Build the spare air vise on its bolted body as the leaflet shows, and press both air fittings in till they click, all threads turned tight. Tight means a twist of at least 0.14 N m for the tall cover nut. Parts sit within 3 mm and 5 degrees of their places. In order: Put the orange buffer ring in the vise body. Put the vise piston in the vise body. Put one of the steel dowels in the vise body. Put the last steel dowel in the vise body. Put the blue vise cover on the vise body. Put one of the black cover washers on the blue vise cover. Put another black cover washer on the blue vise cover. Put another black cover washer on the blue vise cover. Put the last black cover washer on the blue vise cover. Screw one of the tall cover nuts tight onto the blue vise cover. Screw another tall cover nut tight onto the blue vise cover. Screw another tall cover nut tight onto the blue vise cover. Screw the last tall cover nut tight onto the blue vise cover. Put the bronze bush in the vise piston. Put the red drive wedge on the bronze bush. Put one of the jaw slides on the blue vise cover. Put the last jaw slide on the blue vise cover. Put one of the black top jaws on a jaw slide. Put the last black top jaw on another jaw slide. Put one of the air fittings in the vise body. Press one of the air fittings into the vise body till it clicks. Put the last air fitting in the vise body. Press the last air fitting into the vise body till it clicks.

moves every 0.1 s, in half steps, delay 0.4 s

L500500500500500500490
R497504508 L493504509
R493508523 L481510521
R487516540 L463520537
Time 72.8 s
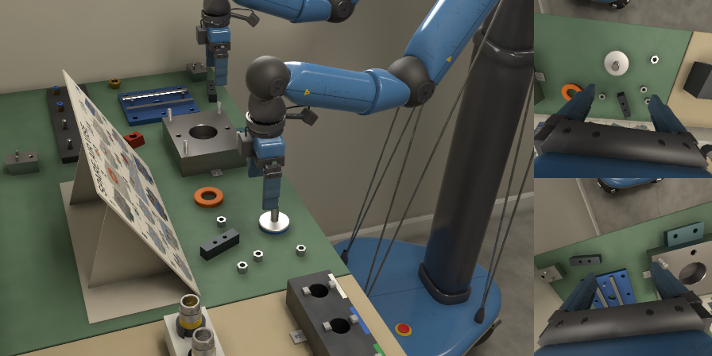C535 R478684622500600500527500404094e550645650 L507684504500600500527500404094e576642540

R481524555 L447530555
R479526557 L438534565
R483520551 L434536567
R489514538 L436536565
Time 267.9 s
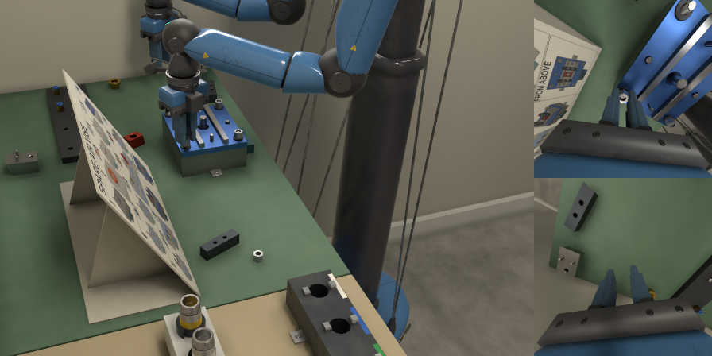C535 R441691650500600500447500415027e518641632 L465690557500600500572500569016e543639542

L500500498500612500500
L500500498498614500500
L498500498498614500500
L498500498500614500500
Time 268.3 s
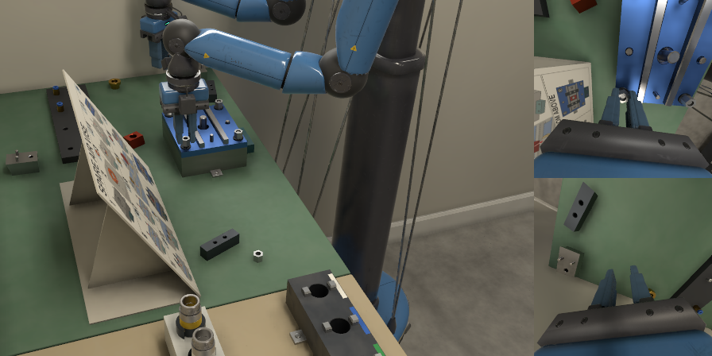C535 R441691650500600500447500415027e518641632 L465690557500600501598500518016e544640542

L498500498500614500500
L498500498500614500500
L498500498500614500500
L498500500500612502500
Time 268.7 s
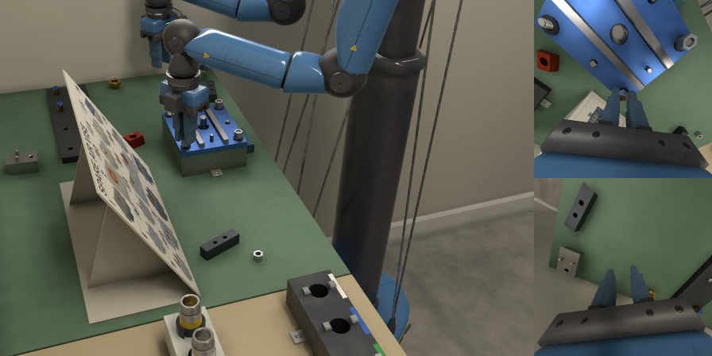C535 R441691650500600500447500415027e518641632 L465691557500600500577500436016e543640542

L498500500500612502500
L498500500500614500500
L498500500500614500500
L498500500500614500500
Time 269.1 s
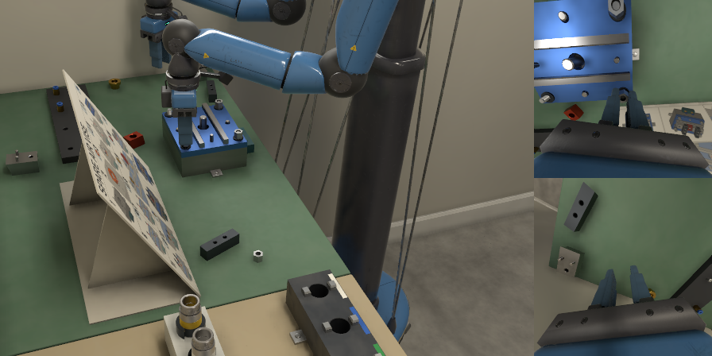C535 R441691650500600500447500415027e518641632 L465691557500600500500500400016e543640542

L498500500500614502500
L498500500500614502500
L498500500500612500500
L498500500500614500500
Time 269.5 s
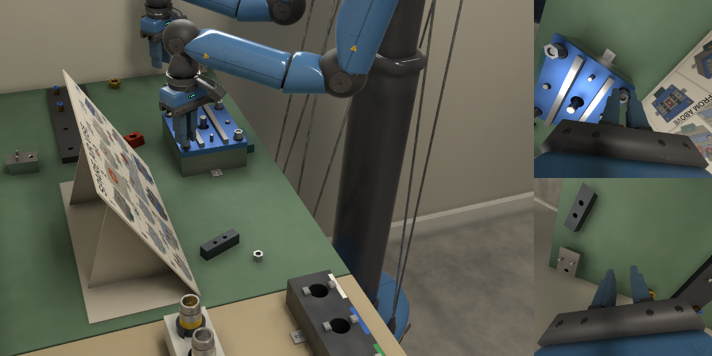C535 R441691650500600500447500415027e518641632 L465691557500600500424500435016e543640542

L498500500500614502500
L500500500500614502500
L500500500500614500500
L500500500500614500500
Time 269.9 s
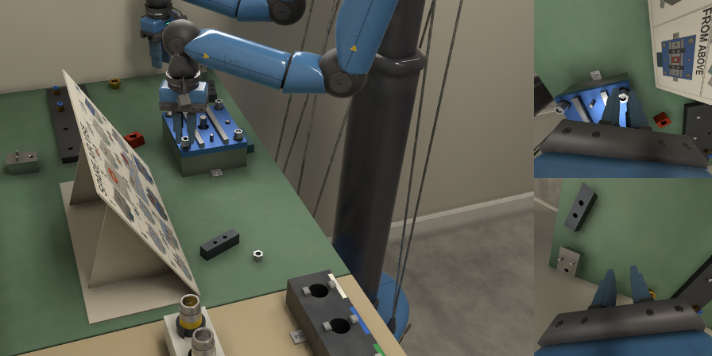C535 R441691650500600500447500415027e518641632 L465691557500600500401500517016e543640542

L500500500500588500500
L500500500500540500500
hold
hold
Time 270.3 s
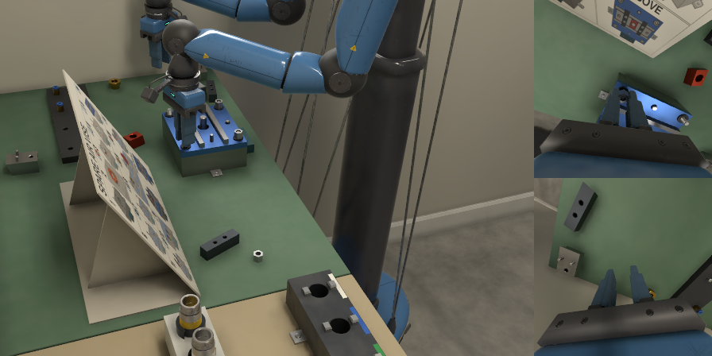C535 R440691650500600500447500415027e518641632 L465691557500600500450500587016e543640542

L500500500500500500500
hold
L500500500500500500511
hold
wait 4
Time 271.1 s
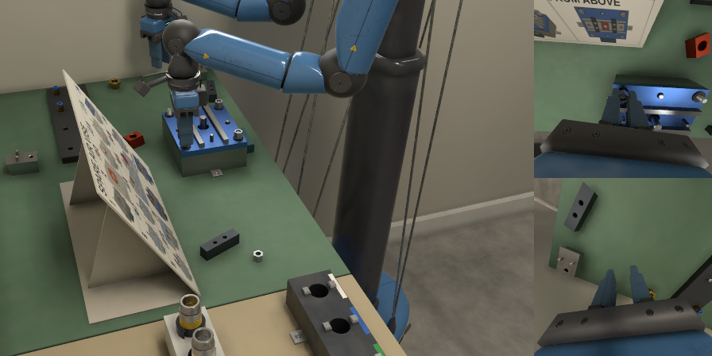C535 R441691650500600500447500415027e518641632 L465691557500600500476500597016e543640542

L500498500500474500500
L500498500500428500500
L500500500500398500500
L500500500500388500500
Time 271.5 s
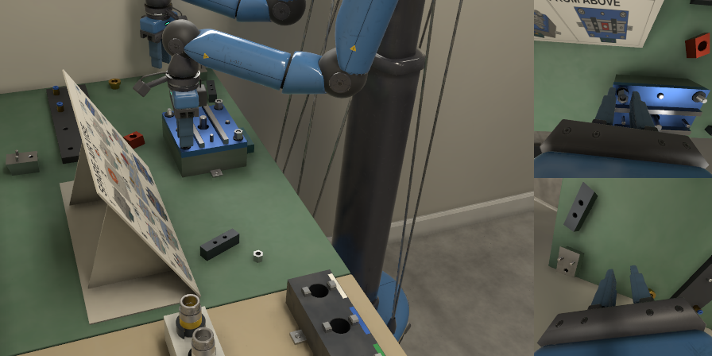C535 R440691650500600500447500415027e518641632 L465691557500600500476500597027e543640542

L500500500500386500500
L500500500500386500500
L502500500500386500500
L502498500500386500500
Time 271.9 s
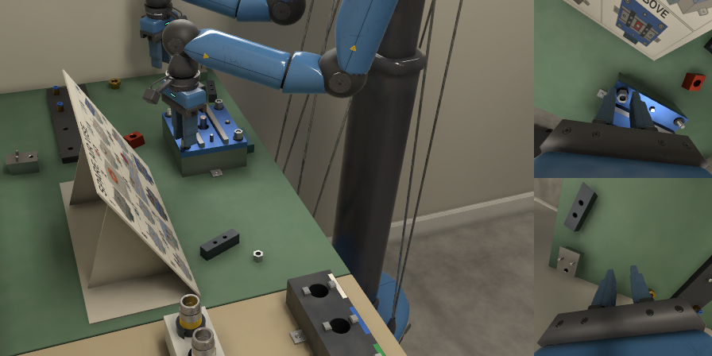C535 R441691650500600500447500415027e518641632 L465691557500600500427500569027e543640542

L500498500500386500500
L500500500500386500500
L500500500500388500500
L500500500500388500500
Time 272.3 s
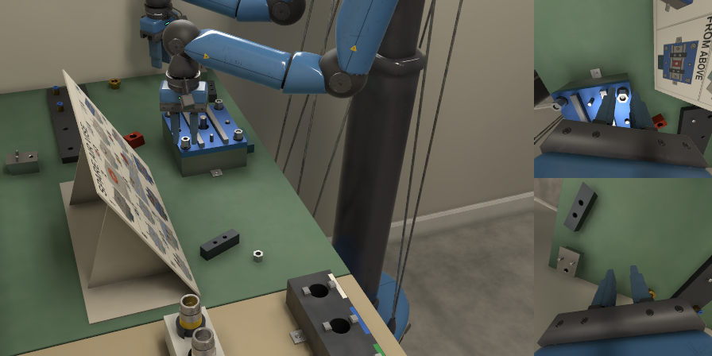C535 R440691650500600500447500415027e518641632 L465691557500600500401500488027e544640542

L500500500500386500500
L500498500500386500500
L500498500500386500500
L500500500502386500500
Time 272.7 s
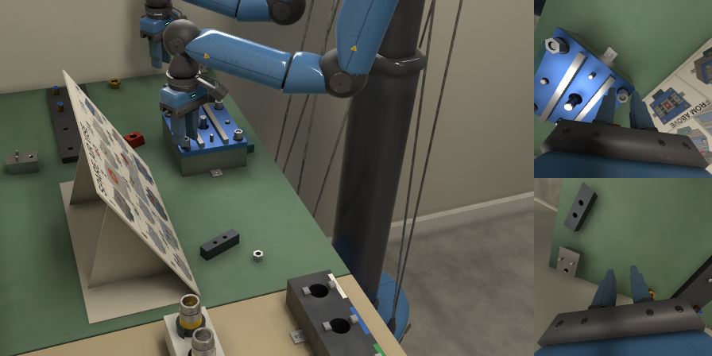C535 R441691650500600500447500415027e518641632 L465691557500600500445500416027e544640542

L500500500502388500500
L500500500500388500500
L500500500500386500500
L500500500500386500500
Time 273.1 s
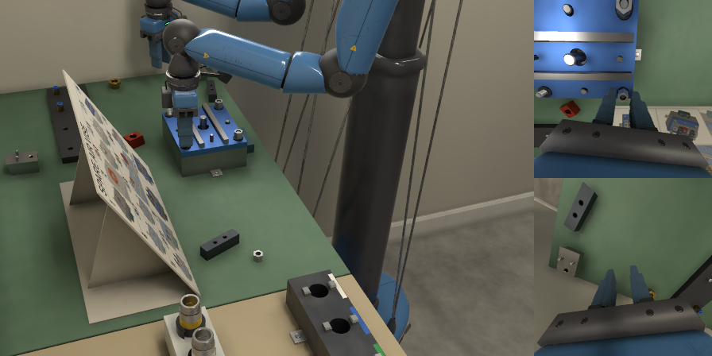C535 R441691650500600500447500415027e518641632 L465691557500600500529500404027e543640542

L500500500500386500500
L500498500500386500500
L500498500500386500500
L500500500500386500500
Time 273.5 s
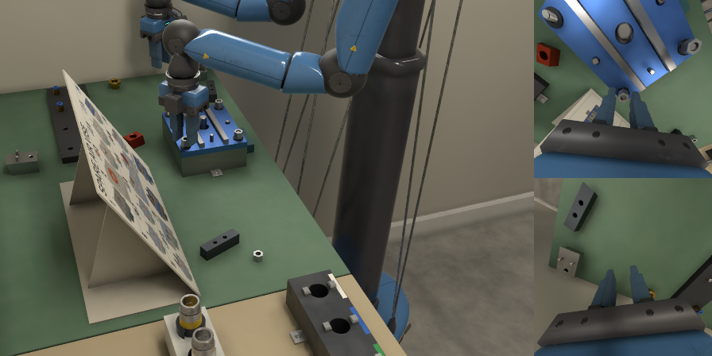C535 R440691650500600500447500415027e518641632 L465691557500600500592500461027e543640542

L502500500500414500480
L502500500500460500500
hold
hold
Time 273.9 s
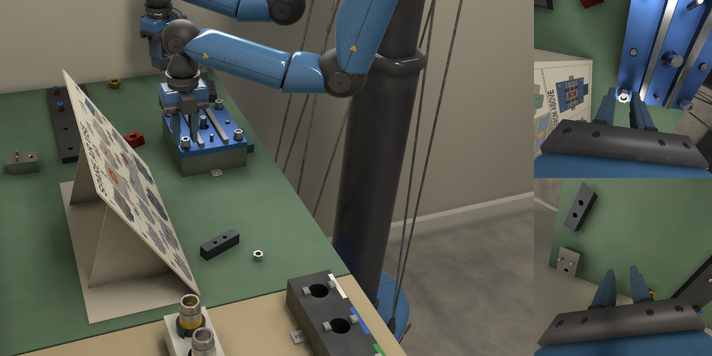C535 R441691650500600500447500415027e518641632 L465691557500600500589500545027e543639542

hold
hold
L498500500500526500500
L498500500500572502500
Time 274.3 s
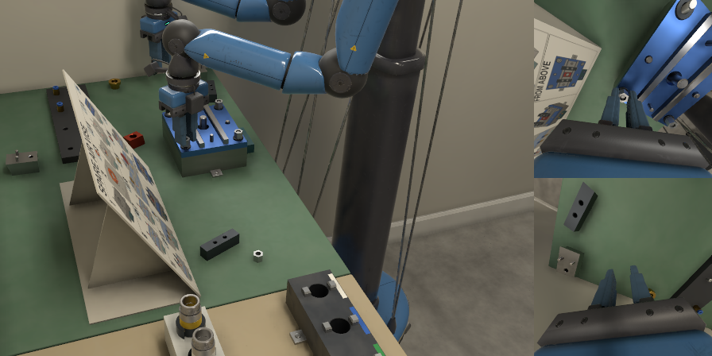C535 R441691650500600500447500415027e518641632 L465691557500600500573500569017e543640542

L498500500500602502500
L498500500500612500500
L498500500500614500500
L500500500500614500500
L500500500500614500500
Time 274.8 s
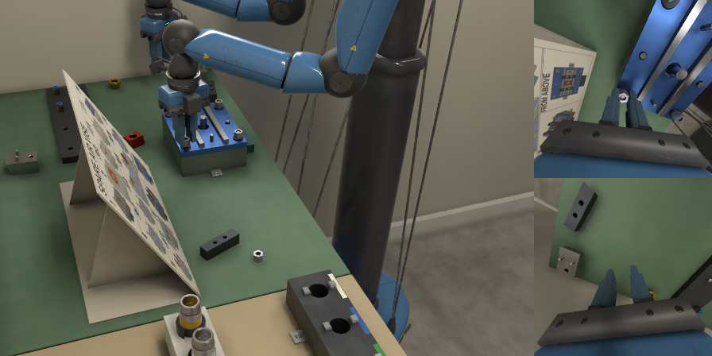C535 R441691650500600500447500415027e518641632 L465691557500600500588500548016e544640542

L500500500500614500500
L500500500500614500500
L500500500500612500500
L500500500500612500500
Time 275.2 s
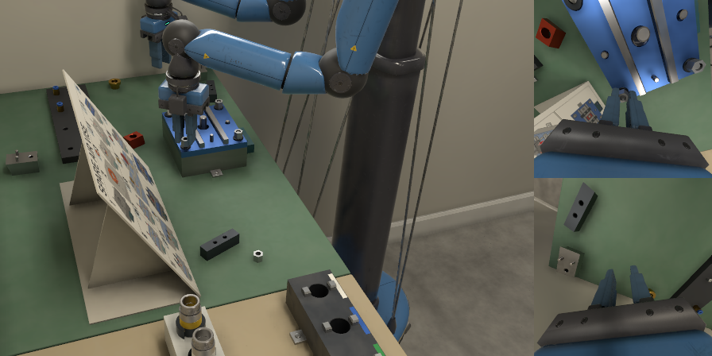C535 R441691650500600500447500415027e518641632 L465691557500600500593500464016e543640542

L500500500500614500500
L500500500500614500500
L500500500500614500500
L500500500500614500500
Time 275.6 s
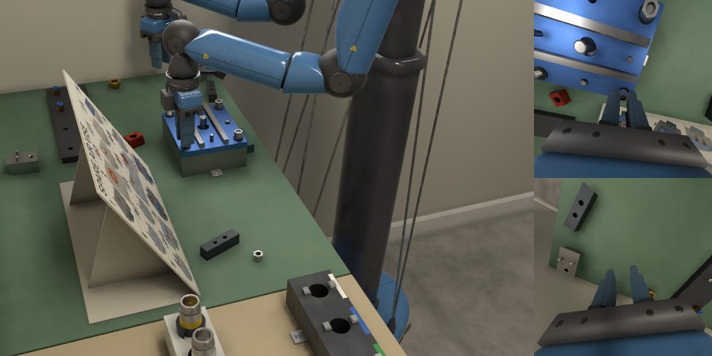C535 R441691650500600500447500415027e518641632 L465691557500600500532500405016e543640542

L500500500500614500500
L500500500500614500500
L500500498500614500500
L500500498500612500500
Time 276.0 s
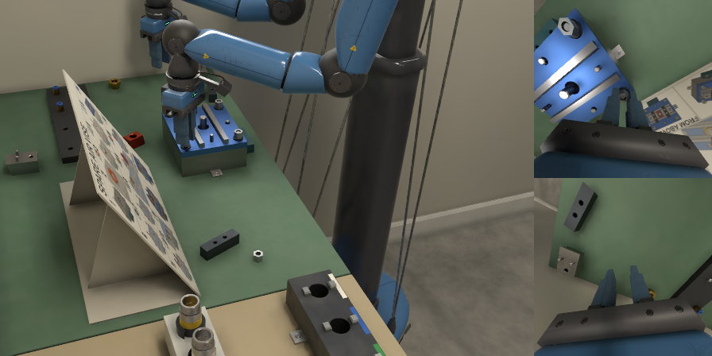C535 R441691650500600500447500415027e518641632 L465691557500600500448500414016e543640542

L500500498500612500500
L500500498500614500500
L498500498500614500500
L498500500500614500500
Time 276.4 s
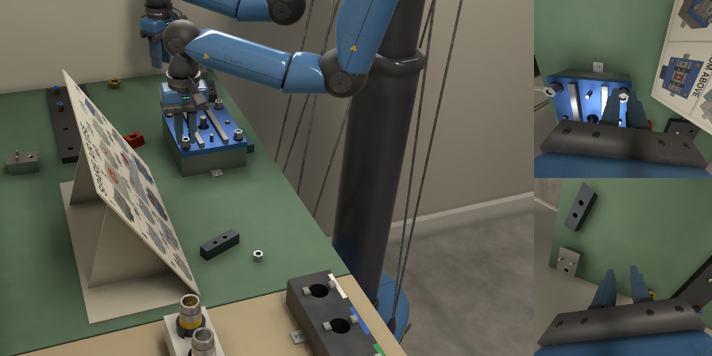C535 R441691650500600500447500415027e518641632 L465691557500600500401500485016e544640542

L498500500500614500500
L498500500500588500500
L498500500500540500500
L498500500500510500500
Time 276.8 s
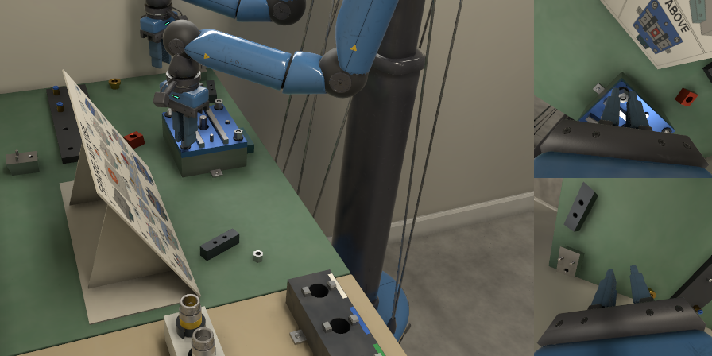C535 R441691650500600500447500415027e518641632 L465691557500600500425500566016e544640542

hold
hold
L498500500500498500511
hold
